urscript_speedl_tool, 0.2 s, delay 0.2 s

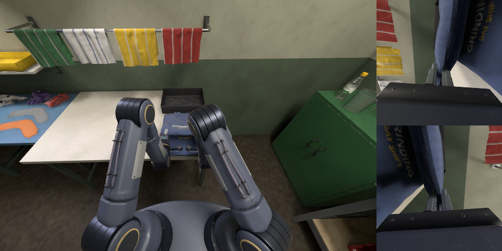R 85 636 505, -2 20 98, 0 -98 20, 10. L -132 634 502, -2 19 98, 0 98 -19, 10. Base. Head 0 49. Camera 1578, 0 75 66, 100 0 0

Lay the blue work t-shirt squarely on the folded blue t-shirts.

speedl(in_tool([0.001, -0.082, -0.038, 0.10, 0.00, 0.00]), a=5) # right
rq_move(237) # right
speedl(in_tool([0.001, 0.081, -0.040, -0.09, -0.02, -0.01]), a=5) # left
rq_move(238) # left
set_base([0.000, 0.000, 0.00])
set_head([0.00, 0.00])
